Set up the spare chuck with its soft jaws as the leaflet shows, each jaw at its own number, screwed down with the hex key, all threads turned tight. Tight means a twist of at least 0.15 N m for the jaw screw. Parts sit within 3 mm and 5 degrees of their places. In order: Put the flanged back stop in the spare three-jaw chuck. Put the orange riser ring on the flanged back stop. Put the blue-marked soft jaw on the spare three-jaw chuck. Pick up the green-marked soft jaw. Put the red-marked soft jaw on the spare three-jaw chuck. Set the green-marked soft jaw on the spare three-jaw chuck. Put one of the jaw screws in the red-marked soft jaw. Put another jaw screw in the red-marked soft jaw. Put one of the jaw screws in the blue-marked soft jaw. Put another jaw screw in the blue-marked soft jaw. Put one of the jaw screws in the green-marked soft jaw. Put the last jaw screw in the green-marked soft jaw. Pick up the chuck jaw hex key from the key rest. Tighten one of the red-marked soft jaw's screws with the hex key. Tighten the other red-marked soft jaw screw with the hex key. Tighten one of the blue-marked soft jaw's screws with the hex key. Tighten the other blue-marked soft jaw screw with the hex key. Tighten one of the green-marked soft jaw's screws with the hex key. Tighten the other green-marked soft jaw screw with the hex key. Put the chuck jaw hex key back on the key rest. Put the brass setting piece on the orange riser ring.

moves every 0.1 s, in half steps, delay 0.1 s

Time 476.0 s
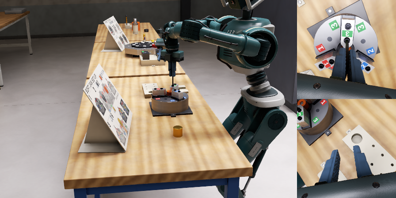C518 R516615789474577442409501541026e595577860 L528622730501600499571499429006e544556659

L497500506501618501500e496516502
L499500507501618501500
L500500506501616501500
L500500506500616500500e497512500
L503500506500618500500
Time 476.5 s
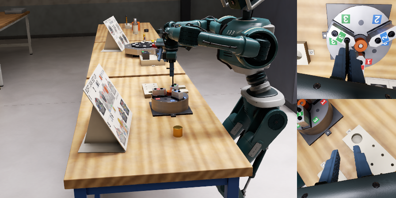C518 R516615789474577442409501541026e595577860 L528622731500600498458499409006e543561659

L503498506501608501500
L502492504503568500500
L499488501
L499490501
L500498500500500500500
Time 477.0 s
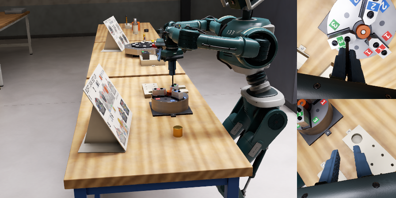C518 R516615789474577442409501541026e595577860 L528621732500600499418499442006e543563659

hold
hold
L500494497499450499500e503484503
L498488496499402499500
L498486496500386500500e506474500
L498488496500384500500e507472498
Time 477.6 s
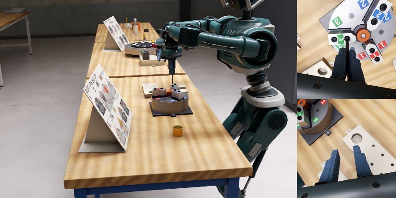C518 R516616789475577442409501541026e595577860 L528619731500600499453499412006e544559659

L500488494500382500500e507474498
L501488496500382500500e507476498
L501488496500384500500e507476501
L503490497500384500500e508474500
L503494497500384500500e509474502
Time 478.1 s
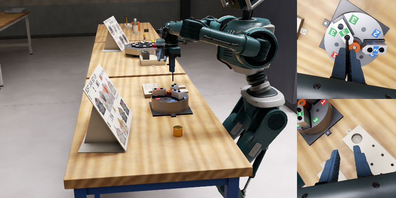C518 R516616789475577442409501541026e595577860 L528616730500600499558499419006e546552659

L504498496499384499500
L506500497500382497500e510474504
L504500498500382500500
L504500501500384500500e512470508
L506500503500384500500
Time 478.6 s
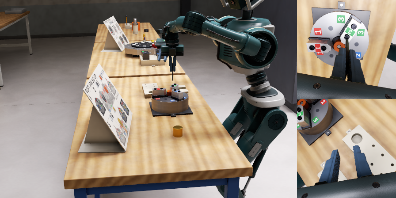C518 R516615789475577442409501541026e595577860 L529616730500600499599500516006e549544660

L504500501500382500500e513470512
L504500501500384500500
L503500503500384500500e516468518
L502500504500384500500
L500498506500382500500e519466523
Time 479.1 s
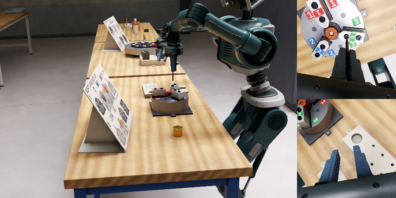C518 R516616789475577442409501541026e595577860 L530616730500600499520501598006e553536664

L500500506500382500500
L499500504500384500500e523466529
L497500503500384500500
L497498503500382500500e516480520
L497500503500390500500
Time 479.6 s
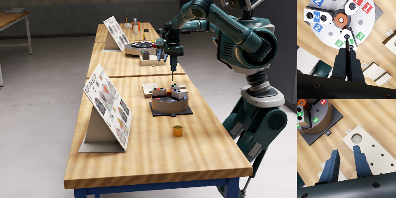C518 R516615789474577442409501541026e595577860 L530615732500600499428501570006e558528671

L496500502499432501500
hold
L500500500500496500500
hold
hold
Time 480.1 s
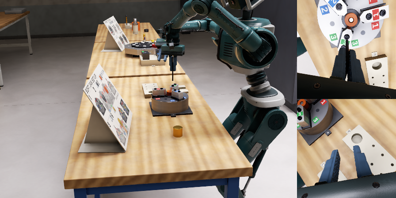C518 R516615789475577442409501541026e595577860 L529616732500600499406500534006e559527673

L503520500500502500500
L503536500
L500530500
L500514500
L500508500
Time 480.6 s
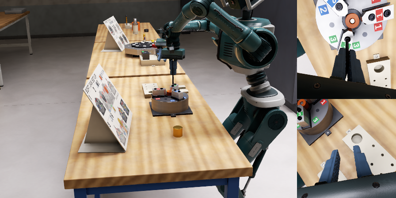C518 R516615789475577442409501541026e595577860 L529621732500600499406500535006e558529674

L500508500
hold
hold
hold
L501500499501548499500
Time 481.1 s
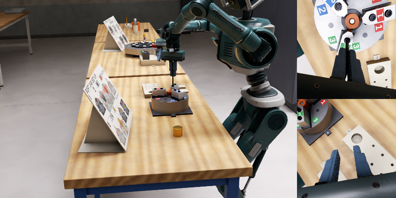C518 R516615789474577442409501541026e595577860 L529622732500600499406500535006e557529675

L504500498501598499500
L504500496501616499500e479530467
L504500496501616499500
L503500494500616500500e482530473
L501500496500616500500
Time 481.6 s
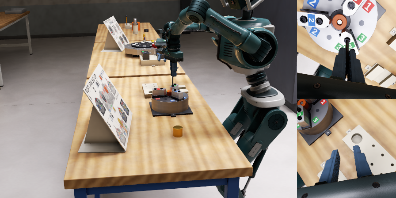C518 R516616789475577442409501541026e595577860 L530622731500600499471501596006e552537666

L501500496500616500500e483532477
L498500496499616499500
L498500496499616499500e487530485
L497500497501616499500
L497500497501616499500e489528485
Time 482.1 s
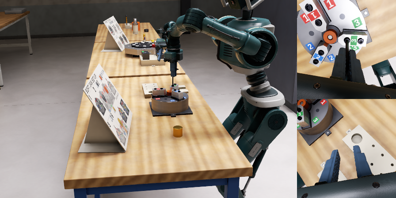C518 R516615789474577442409501541026e595577860 L530622730500600499572501570006e548546661

L496500499500616500500
L494500500500616500500e493522493
L494500500500618500500
L496500502500616500500
L494500503500616500500e493522499
